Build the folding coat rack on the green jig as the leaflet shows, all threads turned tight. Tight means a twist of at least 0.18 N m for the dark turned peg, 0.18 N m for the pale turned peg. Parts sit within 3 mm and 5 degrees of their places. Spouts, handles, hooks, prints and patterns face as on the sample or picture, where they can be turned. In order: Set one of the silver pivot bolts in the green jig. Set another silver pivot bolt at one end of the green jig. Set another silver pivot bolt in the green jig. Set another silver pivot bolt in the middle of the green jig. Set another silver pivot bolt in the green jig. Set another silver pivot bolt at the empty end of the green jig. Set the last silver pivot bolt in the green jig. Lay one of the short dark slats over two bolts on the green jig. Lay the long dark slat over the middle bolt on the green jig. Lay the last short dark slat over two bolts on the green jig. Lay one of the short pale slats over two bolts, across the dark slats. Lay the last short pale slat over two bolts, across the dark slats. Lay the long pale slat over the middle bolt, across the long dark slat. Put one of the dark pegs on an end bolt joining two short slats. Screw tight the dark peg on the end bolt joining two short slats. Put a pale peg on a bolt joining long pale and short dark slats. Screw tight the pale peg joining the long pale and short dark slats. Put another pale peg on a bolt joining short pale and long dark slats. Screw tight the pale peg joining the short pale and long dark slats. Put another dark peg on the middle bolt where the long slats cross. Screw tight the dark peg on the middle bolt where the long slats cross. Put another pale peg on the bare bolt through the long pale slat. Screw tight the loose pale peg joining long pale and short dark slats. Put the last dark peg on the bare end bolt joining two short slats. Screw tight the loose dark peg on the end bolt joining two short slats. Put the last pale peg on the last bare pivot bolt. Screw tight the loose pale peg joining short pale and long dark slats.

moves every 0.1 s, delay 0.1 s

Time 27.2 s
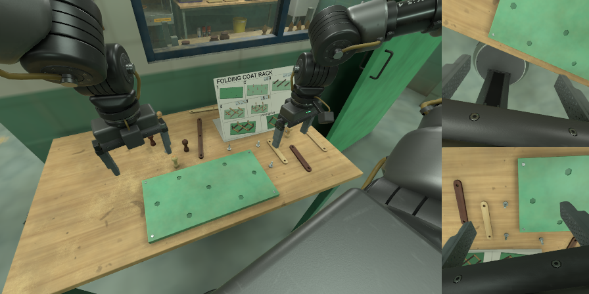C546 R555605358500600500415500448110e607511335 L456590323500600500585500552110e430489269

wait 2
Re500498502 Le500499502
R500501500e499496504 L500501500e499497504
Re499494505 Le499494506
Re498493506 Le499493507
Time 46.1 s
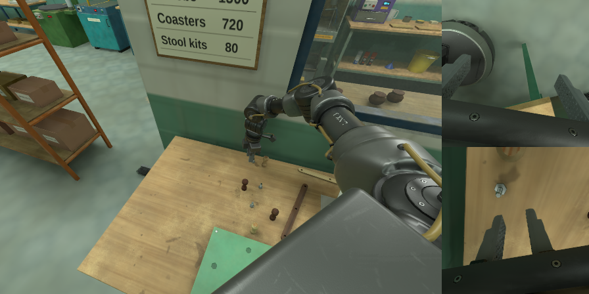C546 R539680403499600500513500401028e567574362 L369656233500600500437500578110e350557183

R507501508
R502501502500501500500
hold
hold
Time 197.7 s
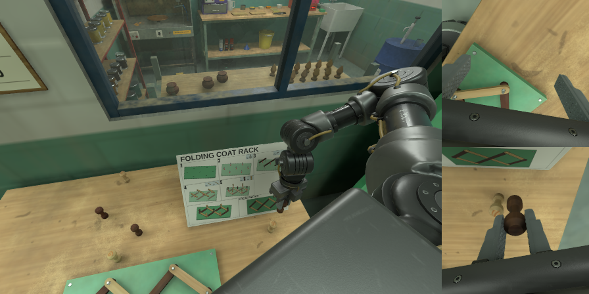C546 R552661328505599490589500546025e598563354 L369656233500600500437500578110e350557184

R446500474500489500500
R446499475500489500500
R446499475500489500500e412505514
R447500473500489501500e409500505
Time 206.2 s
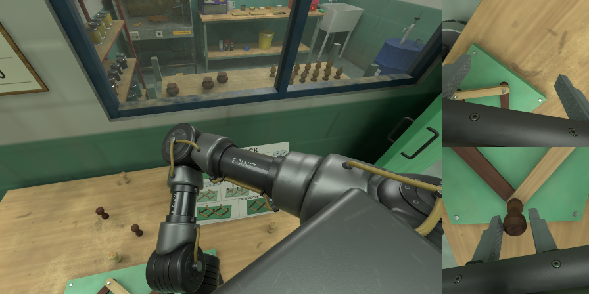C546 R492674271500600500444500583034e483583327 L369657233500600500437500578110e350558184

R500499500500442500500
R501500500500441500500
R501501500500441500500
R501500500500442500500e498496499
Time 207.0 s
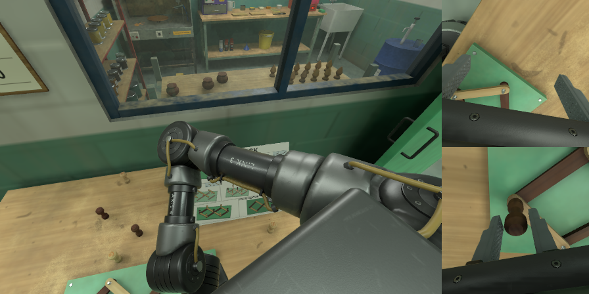C546 R492674271500600500417500444034e482581326 L369657233500600500437500578110e350558184

R500500500500488500500e505508503
R500500501500530500500
R500501500500554500500
R500501500500559500500
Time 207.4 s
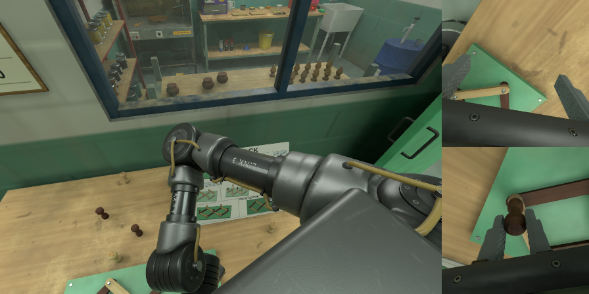C546 R492674271500600500424500435025e485584328 L369657233500600500437500578110e350558184

R500501500500560500500
R500501500500560500500
R500501500500559501500e500501501
R500501500500559501500
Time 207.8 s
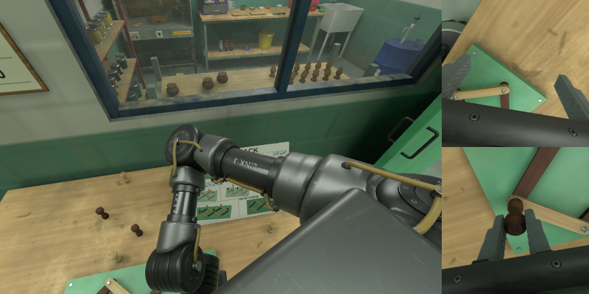C546 R492674271500600500401500513025e485585328 L369657233500600500437500578110e350558184

R500501500500559501500
R500501501500559500500
R499501501500560500500
R500501501500560500500
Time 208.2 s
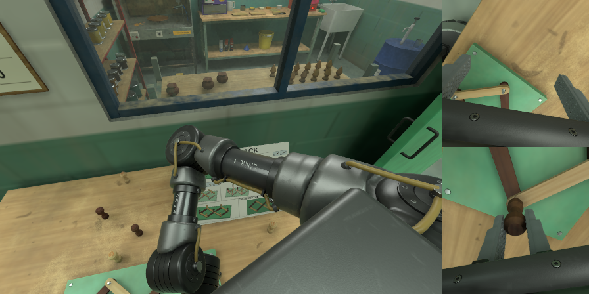C546 R492674271500600500442500582025e486586329 L369657233500600500437500578110e350558184

R500501501500560501500e496494498
R500501501500559501500e492488496
R500501501501559500500
R499501501501559499500
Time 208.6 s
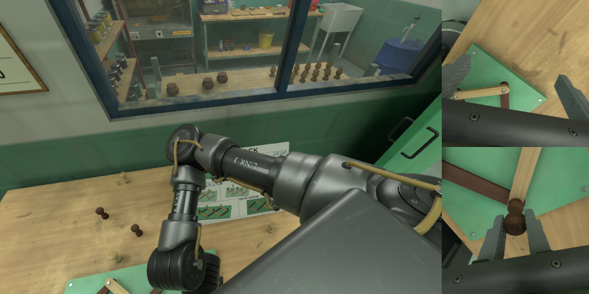C546 R492674271500600499522501598025e485584328 L369657233500600500437500578110e350558184

R500501501500559500500
R500501501500559500500
R500501501501559500500e499501499
R500501501501559500500
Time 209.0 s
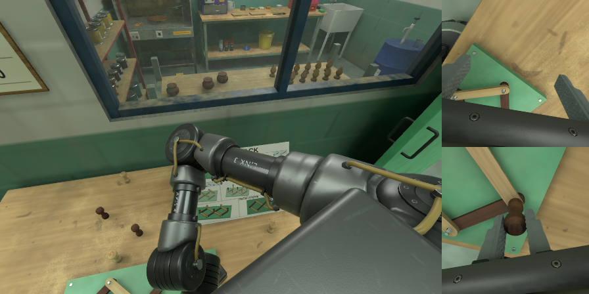C546 R492674271500600499582501558025e486585328 L369657233500600500437500578110e350558184

R500501501501559500500
R500501501500559500500
R500501501500558500500e500501501
R501501501500559500500
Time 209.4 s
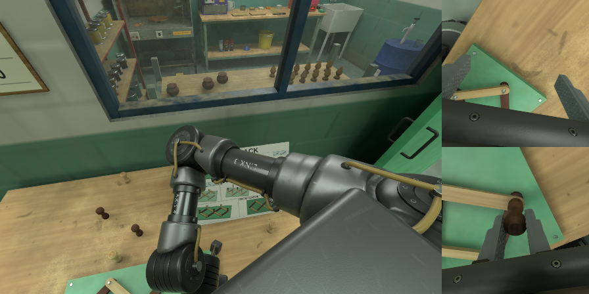C546 R492674271500600500595500468025e486586328 L369657233500600500437500578110e350558184

R501501501500559500500
R500501501500555500500
R500501501500536500500
hold
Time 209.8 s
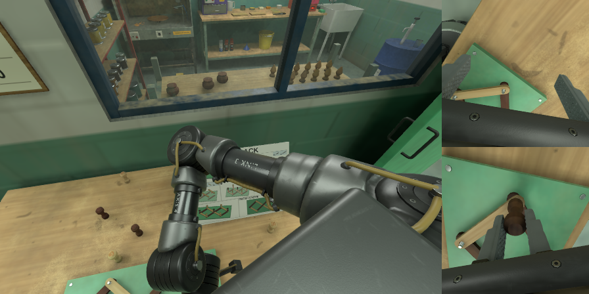C546 R492674271500600500551500414025e486587328 L369657233500600500437500578110e350558184

R500501500500503500500
hold
hold
R500501500500476500510
